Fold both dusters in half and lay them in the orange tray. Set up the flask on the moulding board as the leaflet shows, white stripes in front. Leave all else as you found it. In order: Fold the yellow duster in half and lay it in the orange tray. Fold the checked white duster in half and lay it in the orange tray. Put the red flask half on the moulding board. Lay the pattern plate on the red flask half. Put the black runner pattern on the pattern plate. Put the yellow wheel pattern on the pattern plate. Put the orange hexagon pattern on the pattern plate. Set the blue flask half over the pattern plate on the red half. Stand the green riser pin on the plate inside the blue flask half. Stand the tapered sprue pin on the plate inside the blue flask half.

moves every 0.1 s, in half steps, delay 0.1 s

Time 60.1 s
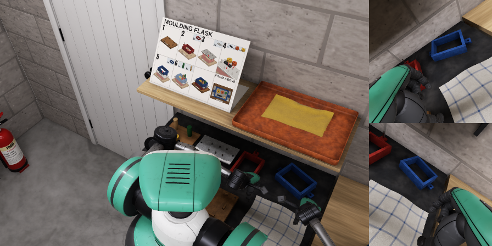C544 R601815431490599507555499584032t515514625i515579626m506543574r490540566l478539559e600742325 L559816458509599493444500417032t515486624i515420626m506457574r490460566l479461560e470761489

R495598467 L495600474e506544479
R495584480 L494586484
R497566489 L496566491
R497538495 L497536495
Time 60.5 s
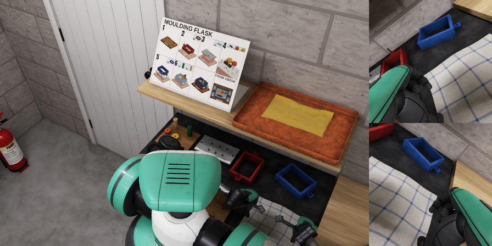C544 R600836424490599507556500583032t515514625i515579626m506543574r490540566l478539559e600747326 L558838452509599493443500418032t515486624i515420626m506457574r490460566l479461560e472772483

L498514499
hold
hold
L500498500
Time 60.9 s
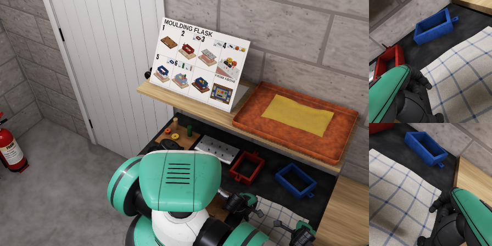C544 R600840423490599507556500583032t515514625i515579626m506543574r490540566l478539559e600748327 L558841451510599493443500418032t515486624i515420626m506457574r490460566l479461560e471773483

hold
hold
R502498501
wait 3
R504516501 L498516499498502499500
R507532504498500501500 L496532499496502499500
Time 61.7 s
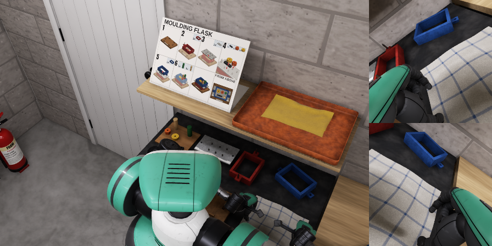C544 R600839424490599507556499583032t515514625i515579626m506543574r490540566l478539559e600748327 L558841451510599493443500418032t515486624i515420626m506457574r490460566l479461560e472773483

R505536504 L496538499
R503528503 L498528499
R501522498e503504513 L500520500e503502497
R501514498 L498514499
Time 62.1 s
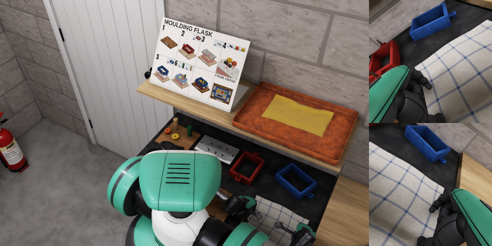C544 R601846424489599506556501583032t515514625i515579626m506543574r490540566l478539559e601750330 L558847451510599491443499418032t515486624i515420626m506457574r490460566l479461560e470776482

R500506500
L498508499
hold
hold
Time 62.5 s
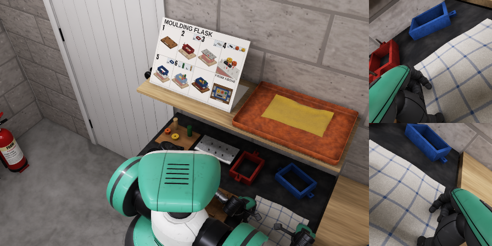C544 R601847424490599507556500583032t515514625i515579626m506543574r490540566l478539559e602750331 L558848451511599492443499418032t515485624i515420626m506457574r490460566l479461560e471775482

R501506498t500505500i500494500 Lt500495500i500505500
R501508498
Rt500505500
R499508498t500505500i500494500 Li500505500
Rt500505500i500494500 Lt500499500
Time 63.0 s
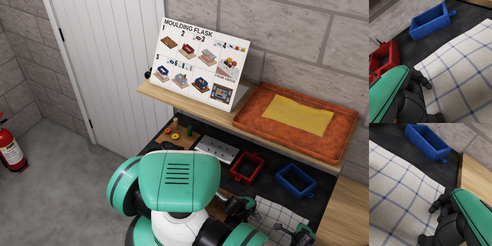C544 R601847424490599507556499583028t515518625i515577626m506543574r490540566l478539559e602750331 L558848451511599492443499418032t515485624i515420626m506457574r490460566l479461560e471775482

Rt500505500i500498500 Li500502500
Rt500505499 Lt500492499i501508499m500500499r500500499l500500499
Rt500506499 Lt501484498i502516498m501500497r500500497l500500497
Lt502478496i503522496l501500497
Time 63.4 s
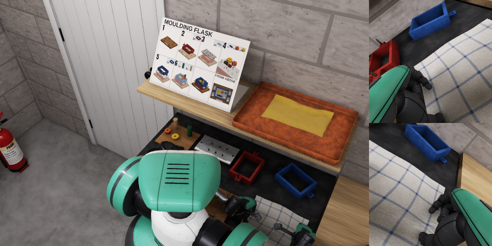C544 R601847425490599507556499583024t515522625i515577626m506543574r490540566l478539559e602750331 L558848451511599492443499418032t515485624i515421626m506457574r490460566l479461560e471775482

Lt501479496i502521496m500500497r500500497
Rt500503500 Lt501483496i502517496m500500497r500500497l501499498
Lt500488497i501511497m500500497l500500498
Rt500503500 Lt500490498i500508498m500500497r500500497l500500498
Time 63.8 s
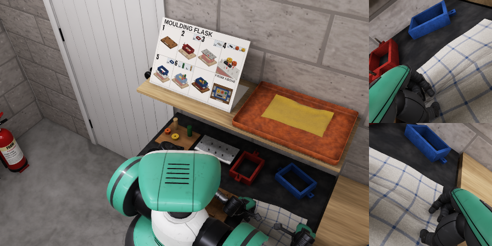C544 R601847425490599507556499583019t515527624i515577626m506543574r490540566l478539559e602750331 L557849451510599491443499418001t516466621i517442622m506457570r490460562l479460557e471775481

Rt500503500 Lt500490498i500507498m500500497r500500497l500500498
Rt500503500 Lt500490498i501508498m500500497l500499498
Rt500503500 Lt500489497i502510497m500500497r500499497l500499498
Rt500503500 Lt500488496l500499498
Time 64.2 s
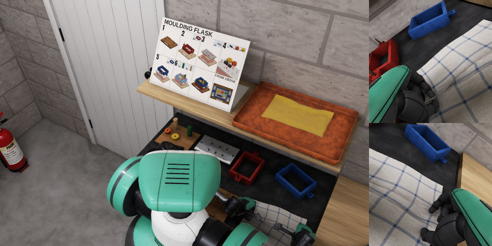C544 R601847424490599507556499583016t515529624i515577626m506543574r490540566l478539559e602750331 L558848451510599491442499418000t517462622i516444622m506457566r490460559l479460554e471775481

Rt500503500 Li502512496m500499498l500499498
Lt499488496r499499499
Rt499503500
Rt499504500 Lt499487496i501512496m500499499r499499499
Li501513495r500499499
Rt500505500 Lt500486495i502513495
Rt500506499 Lt500486495i502514495
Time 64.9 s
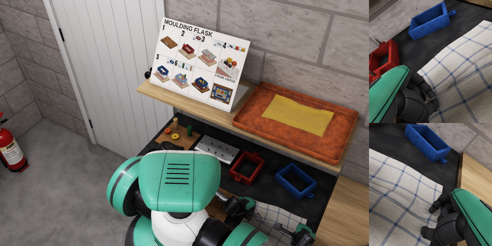C544 R601847424490599507556500583013t515533625i515578626m506543574r490540566l478539559e602750331 L558848451511599491443499418000t517461623i516445623m507455563r490458556l478458551e471775482

Rt500504499
Rt500508497i501490498m500500499 Lr500499500
Rt501516495i502482497m500500497r500500497l501500498 Lt500485494i503514494
Rt502520492i503476495
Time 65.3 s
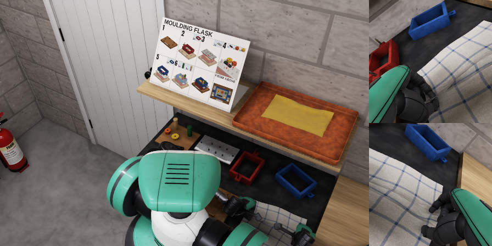C544 R601847424490599507556500583007t515538624i515576625m506543574r490540566l478539559e602750332 L558848451511599491443499418000t517461623i516445624m507455562r490457556l478458551e471775482

Rm500500497r500500497l501501497
Rt501509496m500500497r500500497l501501497
Ri501488497m500500497 Li501514494
Rt500508497m500500497r500500497l500500498
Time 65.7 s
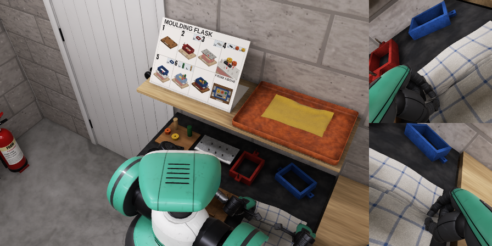C544 R602847424490599507556500583000t517549620i516565624m506543570r490540562l479540556e602750332 L558848451511599491443499418000t518461623i518445624m507455562r490457556l478458551e471775482

Rm500500497r500501497l500500498
Rt501509497i502487496m500500497l500500498
Rm500500497r500501497l500501498
R499500498m500500497l500501498 L498502501t499486495i502513495
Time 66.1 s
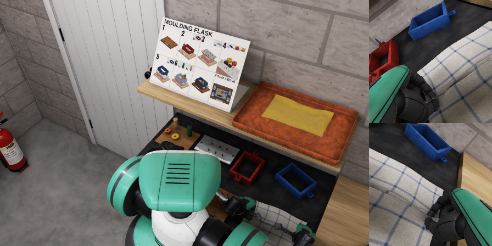C544 R601847424490599507556500583000t516549621i516565624m506543566r490541559l479540553e602750332 L558848451511599491443499418000t518461623i516445624m507455562r490457556l478458551e471775482

R497494497m500501498r500501498 L498494501
R498480499t500508497i501488496m500501498l500501499 L498482499i502512495
R498464501m500501499r500501499l500501499 L499468498i502513495
R499450502m500501499r500501499 L502452499
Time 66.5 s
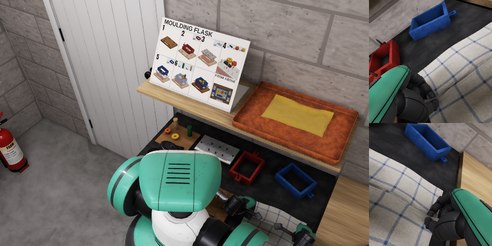C544 R601845424489599506556501583000t517550621i516565624m506544563r490542557l478541551e601749330 L558846451510599491443499418000t517460623i516445624m507455562r490457556l478458551e471774482

R498440501 L502440501e503474513
R499434504 L504434501e504470514
R500432506 L506430502e504470514
R501426511 L507424506e504470514
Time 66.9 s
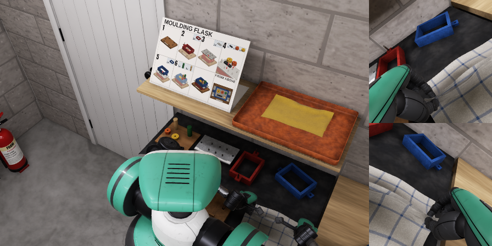C544 R601834424490599506556500583000t516550621i516565624m506545563r490542556l478542551e600746326 L558836451510599491443499418000t517460623i516445624m507455562r490457556l478458551e471770484

R502418515 L507418512e502466515
R497416526500502500500 L501416525e490460520
R489420539 L492420537e477458523
R477426554500502500500 L479426554500502500500
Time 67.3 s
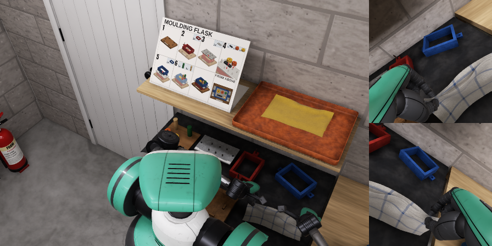C544 R601819427490599506556500583000t516550621i516565624m506545563r490543556l478542551e599742323 L559820454510599492443499418000t517460623i516445624m507455562r490457556l478458551e471764488

R468432564502504501500 L469432568500504500500
R467444559502504499500 L469444566
R473458546 L476458549500502500500
R485476525 L487476525
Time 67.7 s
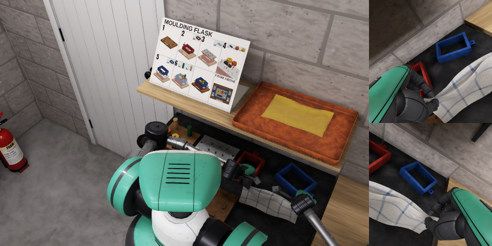C544 R596805439490599508558500581000t516550621i516565624m506545563r490543556l478542551e603740332 L554806466510599492441499419000t517460623i516445624m507455562r490457556l478458551e460756493

L495490509
hold
hold
hold
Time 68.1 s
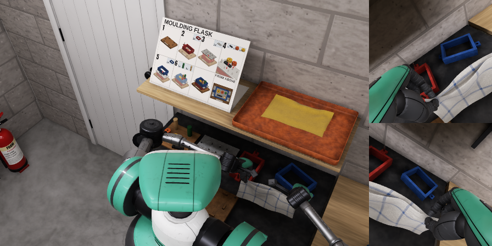C544 R594802442490599508558499581000t516550621i516565624m506545563r490543556l478542551e604739335 L553803469510599492441499419000t517460623i516445624m507455562r490457556l478458551e457754494

R499500502
hold
hold
hold
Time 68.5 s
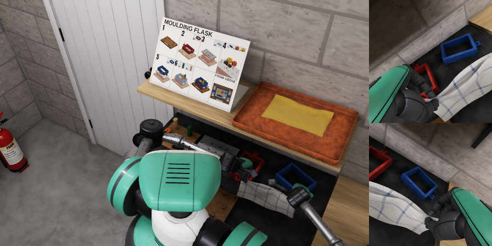C544 R594802442490599508558499581000t516550621i516565624m506545563r490543556l478542551e604739336 L552803469510599492441499419000t517460623i516445624m507455562r490457556l478458551e457754494

hold
hold
hold
hold
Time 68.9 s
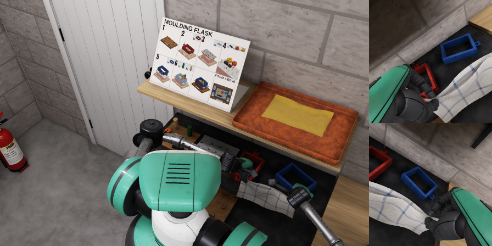C544 R594802442490599508558499581000t516550621i516565624m506545563r490543556l478542551e604739336 L552803469510599492441499419000t517460623i516445624m507455562r490457556l478458551e457754494

hold
hold
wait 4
R498472499502500499500 L498474499502500499500
R498444501505498497500 L497444497505498497500e500474506
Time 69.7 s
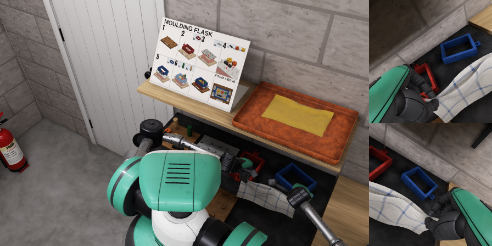C544 R594802442490599508558499581000t516550621i516565624m506545563r490543556l478542551e604739336 L552803469510599492441499419000t517460623i516445624m507455562r490457556l478458551e457754494

R498412501505498495500 L493412496507496496500e504458507
R496396501508496494500e494472484 L491396493508496494500e507452506
R496386501508496494500 L491384493508496494500
R495386503508496494500 L491384493508496494500t500488496
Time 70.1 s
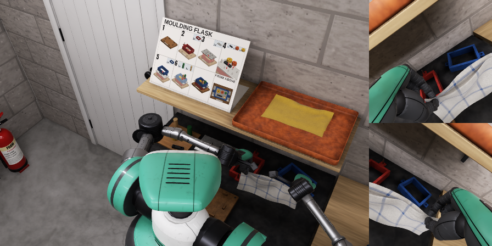C544 R593784442494599513557493582000t516550621i516565624m506545563r490543556l478542551e603736333 L551785469514599497443506418000t517460623i516445624m507455562r490457556l478458551e457748495

R497386503510496494500 L493384496510496494500
R498386506510496493500 L496386499510496493500e511446499
R500386506513496491500 L498386501513498491500t500488495
R501388511515498492500 L500386506515498492500
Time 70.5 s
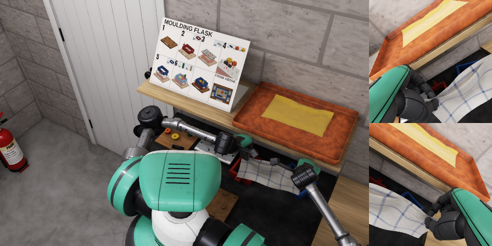C544 R593761443498598519554485583000t516550621i516565624m506545563r490543556l478542551e602731331 L550762468519598504446514417000t517460623i516444624m507455562r490457556l478458551e459738495

R506392514515500492500 L506392514515498492500
R513402522515500490500e498468514 L513400522515500490500
R521422535513500491500e502472523 L520422533515500492500
R529444545512500493500e504478532 L527444545512500493500
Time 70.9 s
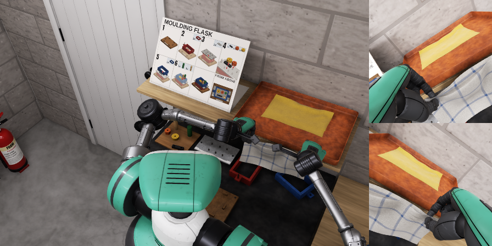C544 R595738448505595531552471581000t516550621i516565624m506545563r490543556l478542551e602724334 L553740473526595516447527420000t517460623i516444624m507455562r490457556l478458551e461727494

R536470558507500496500 L536470558507500496500
R543488568505500495500 L543486570505500495500
R548500575 L548500575e499506502
R549504578505500497500 L549504578503500497500
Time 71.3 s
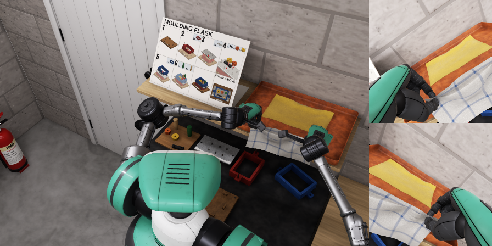C544 R603734461507594534551467580000t516550621i516565624m506545563r490543556l478542551e603722344 L561736486528594519448532421000t517460623i516444624m507455562r490457556l478458551e462726493

R549508576 L548508575503500497500
R549512572 L546512573
R547516569 L545516571
R545520569 L543520570
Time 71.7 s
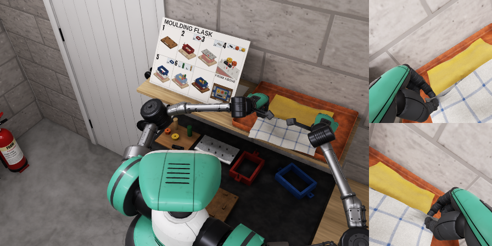C544 R612736474507593535551466579000t516550621i516565624m506545563r490543556l478542551e604721353 L569737499528594520448533421000t517460623i516444624m507455562r490457556l478458551e464728493

R541522563e493500554 L541522563e518508495
R534522555 L534522555
R529522543 L529522545
R523522536 L523522536
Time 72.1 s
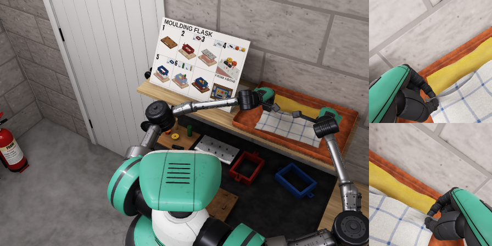C544 R620741487507593535551466579000t516550621i516565624m506545563r490543556l478542551e602722367 L578742512529594520448533421000t517460623i516444624m507455562r490457556l478458551e469730492

R521524531 L521524531
R517520528 L517522528
R512514518501500498500 L512514518
hold
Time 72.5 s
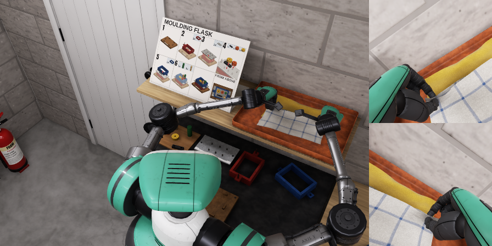C544 R624745493507593535551466579000t516550621i516565624m506545563r490543556l478542551e601723372 L582746518529594520448533421000t517460623i516444624m507455562r490457556l478458551e472732491

hold
hold
hold
hold
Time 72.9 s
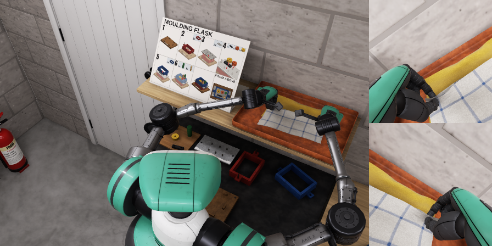C544 R624745493508593535550466579000t516550621i516565624m506545563r490543556l478542551e601723372 L582746518529593521449533421000t517460623i516444624m507455562r490457556l478458551e472732491

hold
hold
R499498498
hold
hold
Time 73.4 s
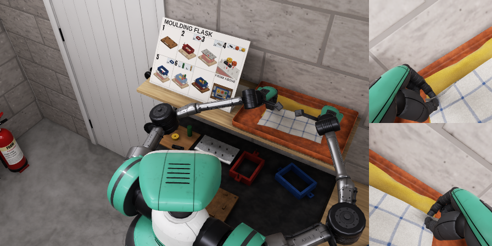C544 R624745493508593535550466579000t516550621i516565624m506545563r490543556l478542551e601723372 L582746518529593521449533421000t517460623i516444624m507455562r490457556l478458551e472732491

hold
R500498500t500503498i501490497m500500501r499500501l500500501 L500498500t500491497i502510496m500500501
R500494500t499488502i500499500m500499505r499500503 L498496499t499505501i500497500m500500504r500502504l501501503
R498492499t499471504i499510501m500501507r500498508l500499504 L498492499t498521502i499482501m500501509r500504506l501502507
R499492498t499467503i499515501m500499509r500499506l501498505 L498492499t498526501i498477501m500501507r500502505l500501505
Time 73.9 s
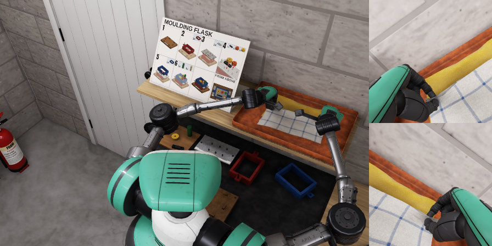C544 R624744493508593535550466579000t516544622i516563624m506544565r490542558l478542552e601723372 L582746518529593521449533421000t517461623i516443624m507455565r490458558l479459553e472732491

R499494498i499514501 L499494498i499480501l500501503
R499494498m500499504r500500502 L499494498m500500502r500500502l500500502
R497488497m500500502r500500502l500500502 L499490498i500497500m500500504r500501503
R494480492r500500502 L497484495l500500502
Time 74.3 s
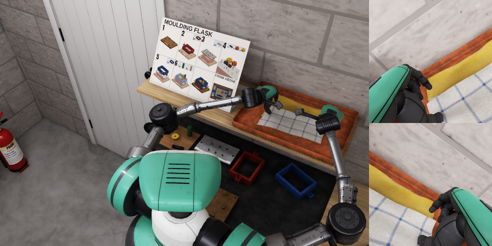C544 R624743492508593535550466579031t515515624i515579625m506544573r490541564l478540556e601723372 L581744518529593521449533421032t515485624i515421625m507456571r490460563l479460558e472732491

R488458482r500500502l500500502 L492466485r500500502
R480442467r500499501 L483448472e496474499
R466444445r500499501 L471442455r500499501e487470501
R452462425498500501500 L459452439499500502500e481474503
